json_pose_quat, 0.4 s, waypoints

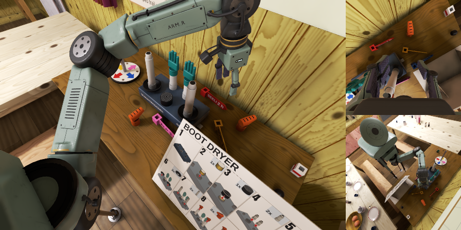R 758 -51 280, 18 -12 -98, -54 -84 1, 70. Base. Camera 356 -188 647, 41 39 -82, 70 -71 2
{"arm": {"position": [0.758, -0.051, 0.280], "rotation": [0.032, 0.955, -0.277, 0.102], "gripper": 0.070}, "base": [0.000, 0.000, 0.000]}

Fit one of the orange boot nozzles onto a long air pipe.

{"arm": {"position": [0.828, -0.140, 0.160], "rotation": [-0.006, 0.975, -0.224, -0.014]}}
